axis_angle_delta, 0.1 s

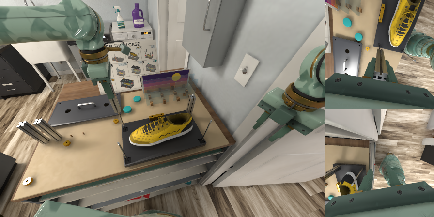R 377 -260 1098, 0 0 -100, -76 -65 0, 38. L 443 247 1129, 0 0 -100, -91 -41 0, 24. Base. Head 9 47. Camera 131 12 1415, 67 10 -73, 15 -99 0

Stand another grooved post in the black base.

left position: -0.1 0.0 -2.7; gripper: 1.4
base: 0.0 0.0 0.0
